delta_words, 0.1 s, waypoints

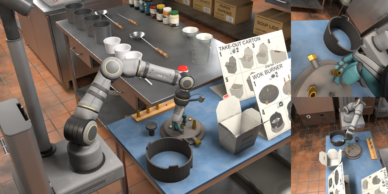R 110 952 1198, 24 94 24, -66 34 -66, 18, tips 13 23 105, 21 54 106, 5 53 104. Base. Camera 1906, -3 55 83, 100 5 0

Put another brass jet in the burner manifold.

R down 1 tipaway 0 open 11t500497500i500506499m500510502 B500500500
